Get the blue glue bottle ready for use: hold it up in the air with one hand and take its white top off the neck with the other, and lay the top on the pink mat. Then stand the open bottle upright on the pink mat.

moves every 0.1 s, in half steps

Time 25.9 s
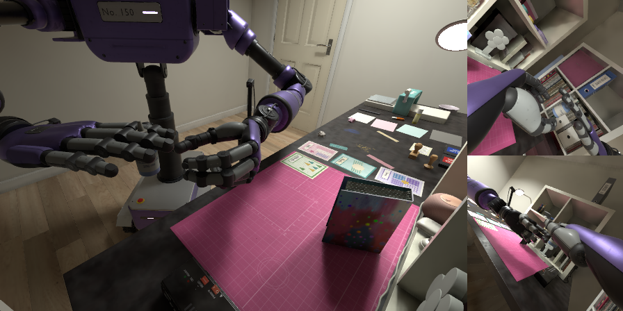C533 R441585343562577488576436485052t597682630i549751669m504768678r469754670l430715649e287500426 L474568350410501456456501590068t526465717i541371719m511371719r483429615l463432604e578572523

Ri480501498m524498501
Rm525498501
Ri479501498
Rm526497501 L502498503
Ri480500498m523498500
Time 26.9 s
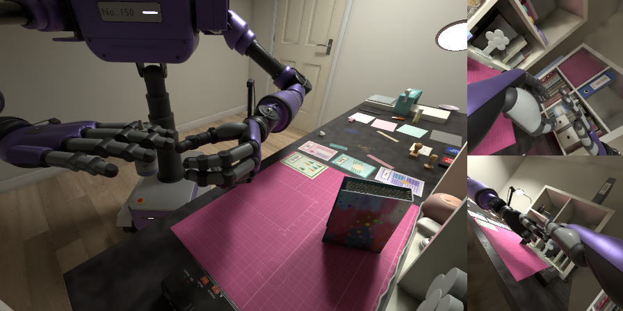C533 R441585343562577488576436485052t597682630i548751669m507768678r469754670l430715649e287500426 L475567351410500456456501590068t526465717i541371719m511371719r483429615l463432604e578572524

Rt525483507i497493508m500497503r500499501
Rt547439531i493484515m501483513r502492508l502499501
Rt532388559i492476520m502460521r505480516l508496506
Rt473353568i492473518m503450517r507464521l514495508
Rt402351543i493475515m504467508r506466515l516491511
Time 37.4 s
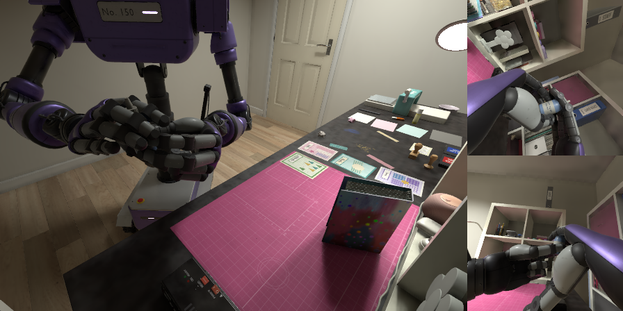C533 R460567355589542481525421444168t527457701i538703702m503709701r478708696l451703663e287577454 L456553342431468435432498574036t525451718i541388719m511389718r483425598l461427589e509619525

R481496499499468498500i473511490
R482496496499468498500i473511489m527484505
R482498496497470499500i473511489
R484496495497470499500i472511489m527483505 Lt505474493m499509497
R484496495497470499500
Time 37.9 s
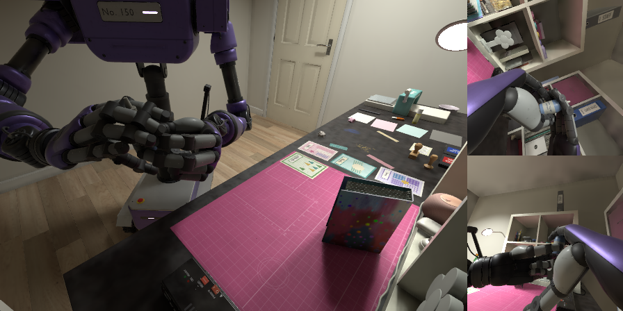C533 R456567356592539506537419455168t527457701i538705702m503709701r478708696l451703663e286563444 L456553342431468436433498574036t525450718i541388720m511388718r483425598l461427589e509619525

R484496493498470501500i472512489m527482505
R486496492498470501500i472512489
R487496493498472501500r501499500
R492496498499482503500i472512488m527483505
R496494500
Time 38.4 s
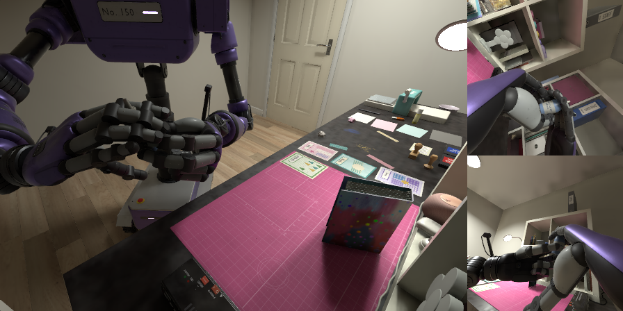C533 R453568355589538526545418465168t527457701i538706702m503707702r477710695l451703663e301551437 L457553342430468436433498574036t526450718i541387720m510388719r483425598l461427589e511619525

Rr502498501
hold
Ri499501499m504500500r501498501
Rt515510506i501507497m504503500r500499501
Rt565553511i506524487m504518499r499505499l498502498
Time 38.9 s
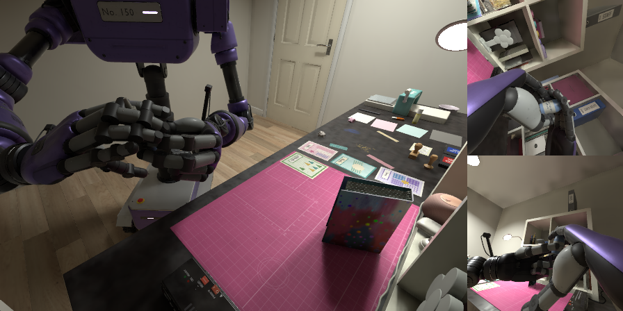C533 R453568355589539525546418465168t539464706i542708701m503711701r478710695l451703663e300550436 L456553342430468436433498575036t526450718i541387720m510388719r483425598l461427589e511618525

Rt597608494i508532480m504543490r494523491l489505495
Rt579650458i512534475m504554476r488538480l482511488
Rt526637441i509529473m505541473r486534477l472511485
Rt496578460i509517481m504519483r489522479l479511484
Rt491532480m503506493l483505489
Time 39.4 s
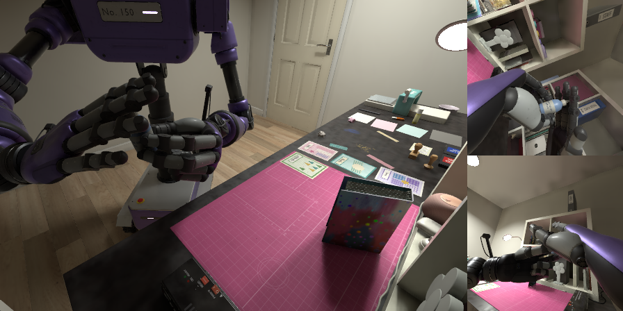C533 R453567355589538525545418465093t627645655i559755664m509774672r461757666l421714650e299550436 L456553342430468436434498575036t527450718i541386720m510388719r483425598l461427589e512618525

Rt492510497
R500496504t494506498l495503494
R497474502m500504494
R492444498500500500500
R489414492m500504495
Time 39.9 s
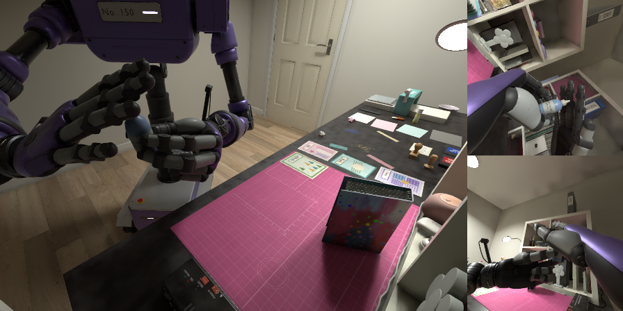C533 R452559354589538525545418464085t621653652i560756663m510773673r460758664l415714647e298548435 L456553342430468437434498575036t526450718i541387720m510388719r483425598l461427589e512618525

R485400490l499503495
R485400490m500501498
R486410492
R491442496
Rl499504494
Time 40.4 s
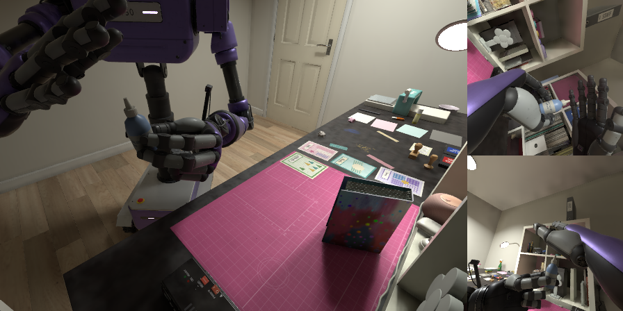C533 R449539351588540525547419465086t621653652i560756663m510775670r460759663l415713648e291535431 L456553342430468437434498575036t526450718i541387720m510388719r483425598l461427589e512618525

hold
R501500502
R499496503
Rt505490507i498494508m500498503r500500501l499504495 Lt503476494i498513496
Rt509452531i492475528m501482519r502478522l500496505
